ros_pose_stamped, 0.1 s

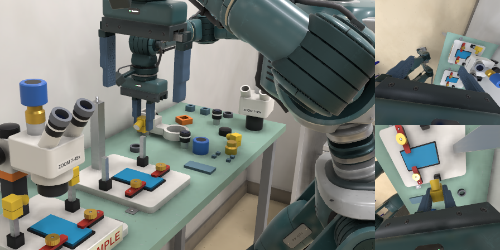R 436 -99 114, 0 0 -100, 94 -34 0, 25. L 329 366 351, 1 -1 -100, 94 -35 1, 110. Base. Camera 175 1018 541, 12 -93 -35, -99 -15 4
right_pose: {position: {x: 0.4365, y: -0.0985, z: 0.1140}, orientation: {x: 0.820, y: 0.572, z: 0.002, w: 0.001}}
right_gripper: {position: 0.0254}
left_pose: {position: {x: 0.3289, y: 0.3660, z: 0.3512}, orientation: {x: 0.822, y: 0.570, z: 0.001, w: 0.004}}
left_gripper: {position: 0.1100}
base: {forward: 0.0000, left: 0.0000, turn_left: 0.000}

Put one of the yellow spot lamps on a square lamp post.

right_pose: {position: {x: 0.4373, y: -0.0990, z: 0.0980}, orientation: {x: 0.820, y: 0.572, z: 0.001, w: 0.001}}
right_gripper: {position: 0.0000}
left_pose: {position: {x: 0.3290, y: 0.3661, z: 0.3512}, orientation: {x: 0.822, y: 0.570, z: 0.001, w: 0.004}}
